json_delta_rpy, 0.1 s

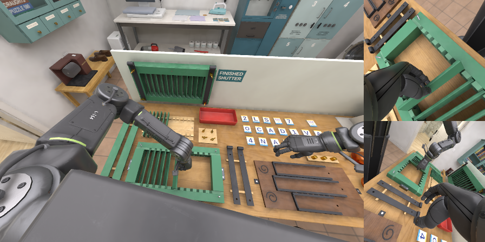R 369 -338 232, 0 0 -100, 4 100 0, 40, tips 13 13 104, 20 66 105, 5 66 105, -8 34 56, -18 33 50. L 274 68 67, -11 55 -83, -14 82 56, 2, tips 12 -32 105, 20 -47 106, 6 -47 105, -9 -36 47, -18 -35 42. Base. Camera 124 14 690, 56 13 -82, 22 -98 0

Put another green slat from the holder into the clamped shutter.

{"left": {"position": {"x": 1.3, "y": -0.5, "z": -0.9}, "rotation": {"roll": 0.1, "pitch": -0.2, "yaw": -0.3}, "grip": 0.00}}
